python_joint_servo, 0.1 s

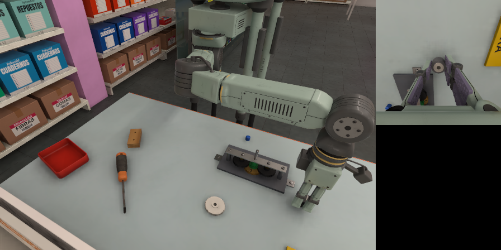R joints -17 103 -90 73 -78 95 -7, 581 496 37, 1 0 -100, 99 13 1, 29. Torso joints 597. Base. Camera 1002 440 520, -64 -45 -63, -57 82 0
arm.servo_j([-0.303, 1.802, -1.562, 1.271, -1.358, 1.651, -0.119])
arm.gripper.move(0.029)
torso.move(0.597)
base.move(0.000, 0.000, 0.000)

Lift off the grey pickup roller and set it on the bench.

arm.servo_j([-0.297, 1.787, -1.572, 1.287, -1.370, 1.630, -0.113])
arm.gripper.move(0.026)
